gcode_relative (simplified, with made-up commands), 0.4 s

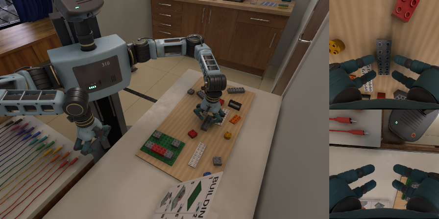R 385 -132 877, 0 0 -100, -50 86 0, 32, tips 19 -24 109, 19 24 109, -19 24 109, -19 -24 109. L 472 365 799, 0 0 -100, -89 -46 0, 32, tips 19 24 109, 19 -24 109, -19 -24 109, -19 23 109. Base. Camera 870 -124 1451, -61 38 -69, 54 84 -2

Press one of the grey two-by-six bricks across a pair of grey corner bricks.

T1 G91 G1 X0.0 Y0.0 Z0.0 A0.0 B0.0 C0.0 S32.4
T2 G91 G1 X0.1 Y0.2 Z-16.5 A0.1 B-0.2 C0.0 S24.6
T2 M100 (thumb) 0.0 -3.6 -0.9
T2 M100 (index) 0.0 4.5 -0.5
T2 M100 (middle) 0.0 4.2 -1.1
T2 M100 (ring) 0.0 -3.6 -1.2
